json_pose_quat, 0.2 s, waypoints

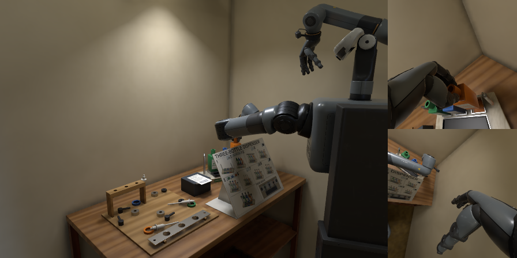R 387 117 641, -7 -39 -92, 89 39 -23, 96, tips 17 -13 122, 29 106 123, 6 107 125, -18 107 121. L 617 485 224, 3 3 -100, -54 -84 -4, 17, tips 17 -30 123, 25 -63 124, 6 -63 125, -14 -43 56. Base. Camera -967 267 653, 93 29 -23, 29 -96 -1
{"right": {"position": [0.387, 0.117, 0.641], "rotation": [0.078, 0.519, 0.830, -0.188], "gripper": 0.096, "thumb": [0.017, -0.013, 0.122], "index": [0.029, 0.106, 0.123], "middle": [0.006, 0.107, 0.125], "ring": [-0.018, 0.107, 0.121]}, "left": {"position": [0.617, 0.485, 0.224], "rotation": [0.017, -0.959, 0.282, -0.012], "gripper": 0.017, "thumb": [0.017, -0.030, 0.123], "index": [0.025, -0.063, 0.124], "middle": [0.006, -0.063, 0.125], "ring": [-0.014, -0.043, 0.056]}, "base": [0.000, 0.000, 0.000]}

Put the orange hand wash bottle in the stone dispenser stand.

{"right": {"index": [0.029, 0.106, 0.124]}, "left": {"position": [0.617, 0.485, 0.201], "rotation": [0.017, -0.962, 0.274, -0.012], "gripper": 0.002, "thumb": [0.020, -0.054, 0.114], "index": [0.024, -0.050, 0.120], "middle": [0.006, -0.049, 0.119], "ring": [-0.013, -0.042, 0.056]}}
